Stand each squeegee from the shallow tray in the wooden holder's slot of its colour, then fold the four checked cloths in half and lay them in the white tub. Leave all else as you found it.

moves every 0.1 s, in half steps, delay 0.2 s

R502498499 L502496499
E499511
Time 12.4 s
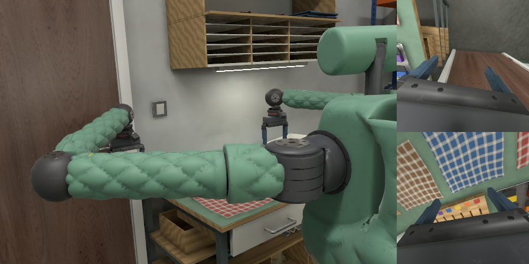C512 R588597630500600500410500456110e711556602 L426598552500600500410500456110e416559426

E496536
E493569
E491594
E490600
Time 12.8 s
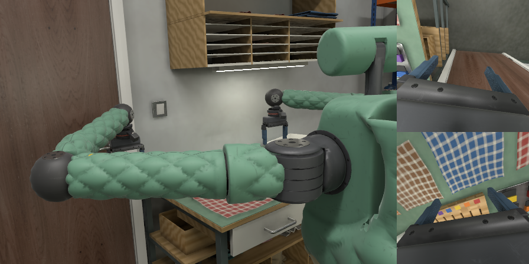C512 R588597630500600500410500456110e711556602 L425598552500600500410500456110e416559426

E492584
E495553
hold
hold
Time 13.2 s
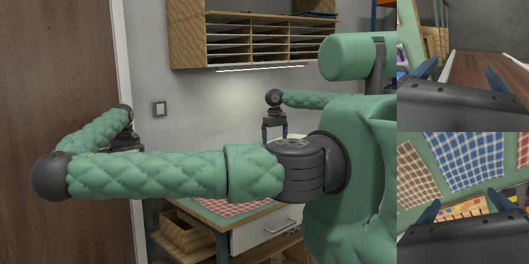C512 R588597630500600500410500456110e711556602 L425598552500600500410500456110e416559426

hold
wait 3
E496498
E479492
E450481
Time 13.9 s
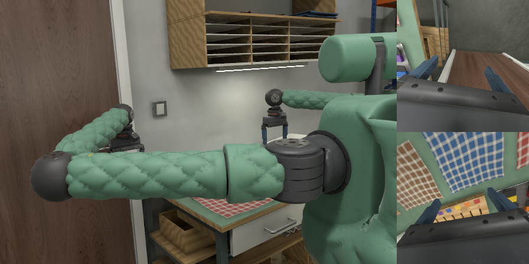C512 R588597630500600500410500456110e711556602 L425598552500600500410500456110e416559426

E415468
E385456
E364448
E357445
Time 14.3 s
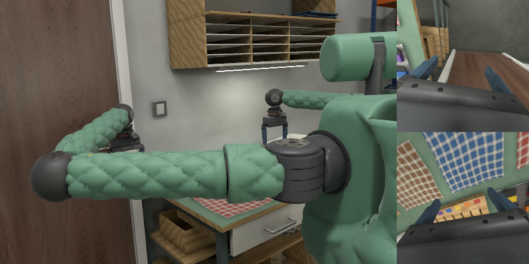C512 R588597630500600500410500456110e711556602 L425598552500600500410500456110e416559426

E362447
E382454
E413466
E449480
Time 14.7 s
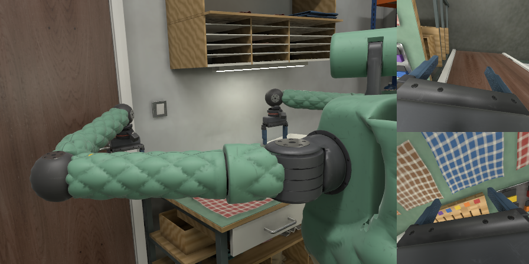C512 R588597630500600500410500456110e711556602 L426598552500600500410500456110e416559426

hold
hold
hold
hold
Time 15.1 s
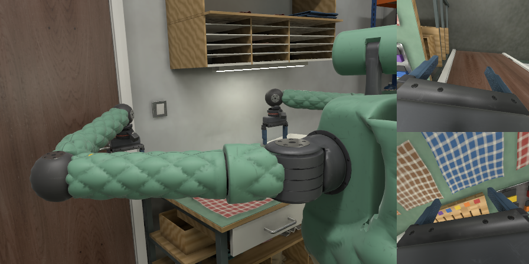C512 R588597630500600500410500456110e711556602 L425598552500600500410500456110e416559426

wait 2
E504500
E521498
E550495
E585491
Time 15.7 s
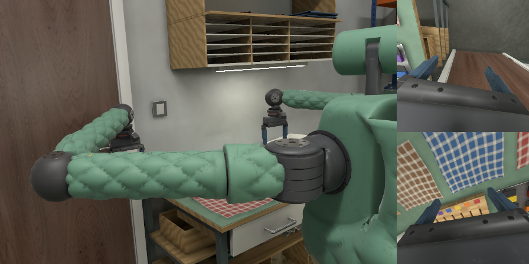C512 R588597630500600500410500456110e711556602 L425598552500600500410500456110e416559426

E616488
E638486
E647485
E643485
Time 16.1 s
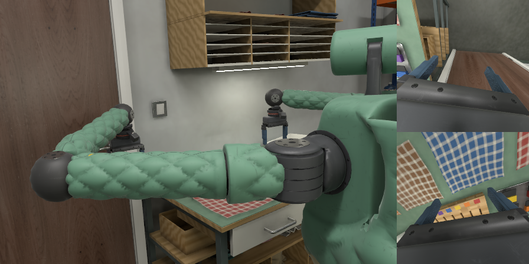C512 R588597630500600500410500456110e711556602 L425598552500600500410500456110e416559426

E627487
E598490
E561494
hold
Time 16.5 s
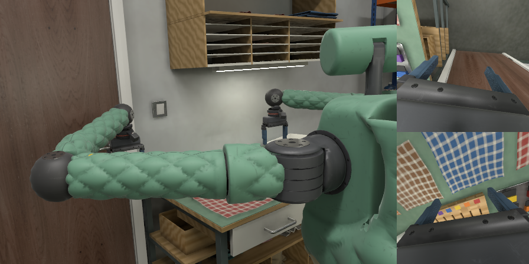C512 R588597630500600500410500456110e711556602 L425598552500600500410500456110e416559426

hold
hold
hold
hold
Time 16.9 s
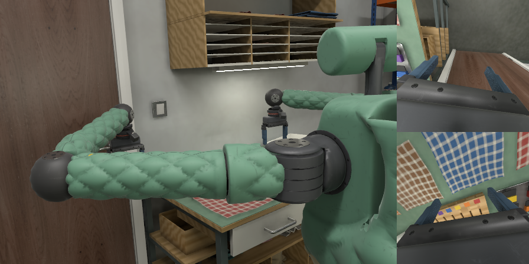C512 R588597630500600500410500456110e711556602 L425598552500600500410500456110e416559426

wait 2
R502492499 L502490499
R502482499e491488504 L502480499e500488515
R502468499e491474504 L504468499e500472515
R504456499e491466504 L504456499e500464515
R504450499e488466505 L502448499e500464516
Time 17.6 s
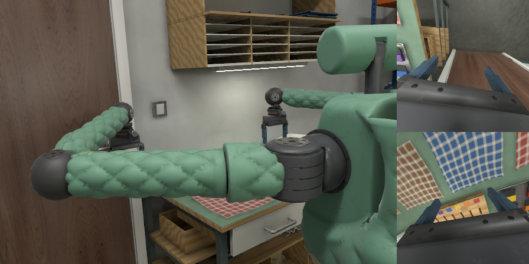C512 R588594630500600500410500456110e711555602 L425595552500600500410500456110e416558426

R502450499e488464505 L502448499e500462516
R500450500e488458505 L502450500e500456516
R502454499e491456504 L502452499e500456516
R502452499e491458504 L502450499e500456515
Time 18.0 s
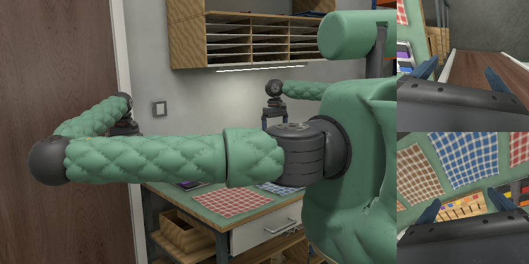C512 R588586630500600500410500456110e711547602 L426586552500600500410500456110e416549426

R502452499e491462504 L504450499e500460515
R502460499e488470505 L504460499e500468516
R504460499e488466505 L502458499e500464516
R502454499e491460504 L502452499e500458516
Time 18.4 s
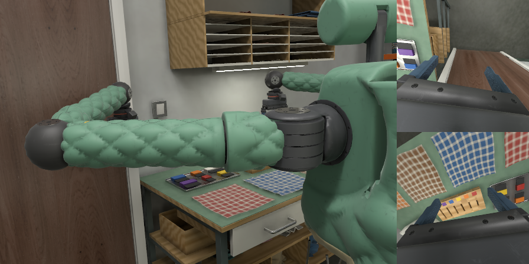C512 R588575630500600500410500456110e711537602 L426576552500600500410500456110e416540426

R502454499e491458504 L502452499e500456516
R502452499e488460505 L504452499e500458516
R504452499e488460505 L502452499e500458516
R502452499e488458505 L502450499e500456516
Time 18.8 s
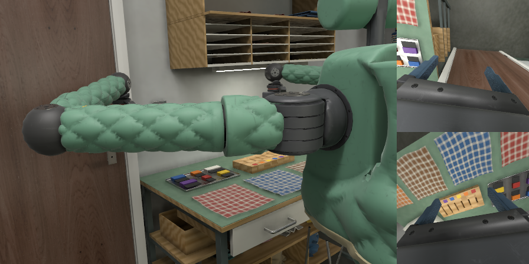C512 R588567630500600500410500456110e711528602 L426568552500600500410500456110e416531426

R502452499e488456505 L502450499e500456516
R502452499e488456505 L504450499e500456516
R504458499e491460504 L504458499e500458516
R504470499e491470504 L502468499e500466516
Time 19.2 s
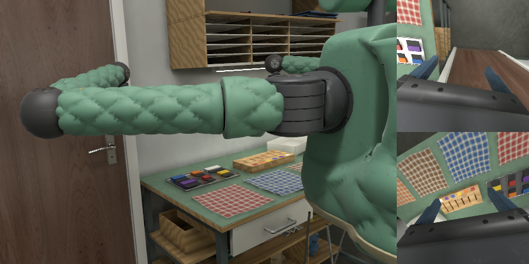C512 R588558630500600500410500456110e711518602 L425559552500600500410500456110e416521426

R502482499e488484505 L502480499e501480519
R502494499
hold
hold
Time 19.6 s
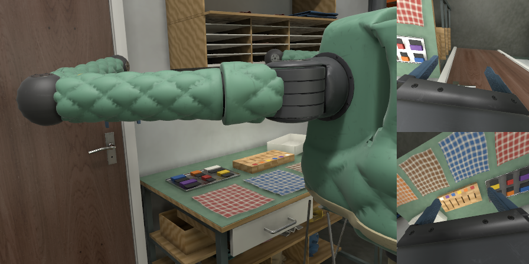C512 R588552630500600500410500456110e711511602 L426553552500600500410500456110e416514426

hold
hold
hold
B501501501
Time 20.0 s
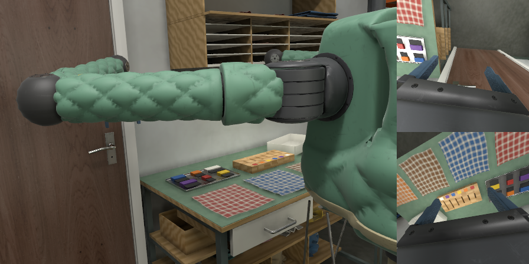C512 R588552630500600500410500456110e711511602 L425553552500600500410500456110e416514426

B502502502
hold
hold
B500501501
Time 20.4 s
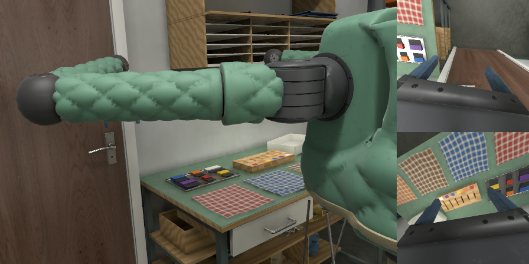C512 R587552630500600500410500456110e710511602 L425552551500600500410500455110e416514426

B501503502
B502503503
B503503503
B503504504
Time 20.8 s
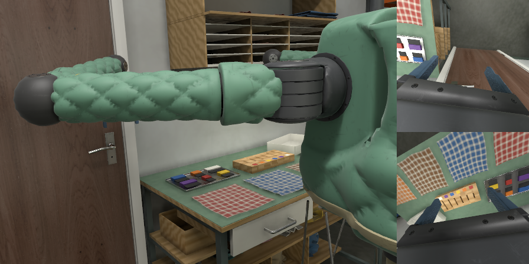C512 R586552630500600500410500455110e709511603 L424552551500600500411500455110e415514425

B504506504
B504506505
B505506505
B505507506
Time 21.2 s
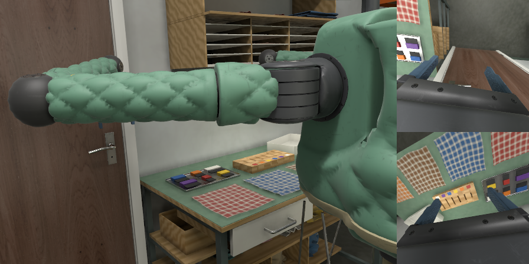C512 R581552630500600500411500454110e705511604 L420553549500600500411500454110e413514423

B505507506
B505508507
B506508508
B506508508
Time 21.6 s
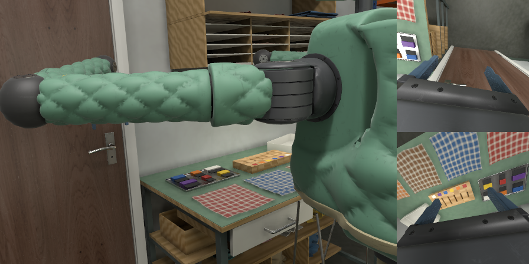C512 R574552630500600500412500453110e699511606 L414553546500600500412500453110e410514420

B506508507
B506509508
B507510508
B507510508
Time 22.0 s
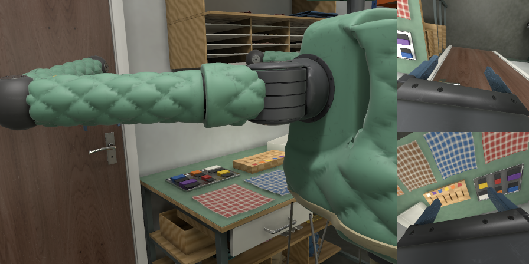C512 R565552630500600500413500451110e691511609 L408553542500600500413500451110e406514417

B506509508
B506509508
B507509508
B507509508
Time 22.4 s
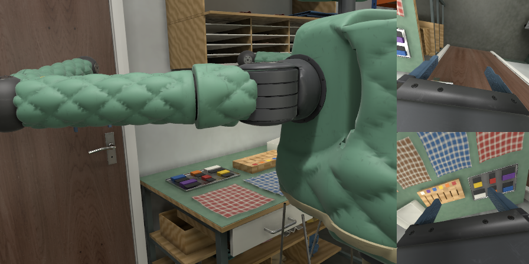C512 R556552630500600500414500449110e682511611 L400553538500600500414500449110e402514412

B506508507
B505508507
B505508507
B505507507
